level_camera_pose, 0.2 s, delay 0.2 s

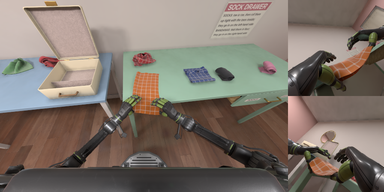R 66 523 319, -77 40 50, -33 -92 22, 45, tips 15 17 124, 21 77 125, 4 77 125, -13 78 122, -27 79 109. L -43 549 356, 64 37 67, -26 93 -26, 93, tips 14 8 124, 21 -101 125, 4 -101 125, -13 -101 122, -27 -99 105. Base. Head 0 52. Camera 720, 0 79 62, 100 0 0
R516631330423540550467408522045t500500500i500500500m500500500r500500500l500500500 L489637339564537567474593474093t500500500i500500500m500500500r500500500l500500500 B500500500 E500500

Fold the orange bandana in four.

R517630329427543553466410526036t500504500i500497500m500496500r500493500l500495500 L489638338564537567474593474094i500499500m500499500r500499500l500498500
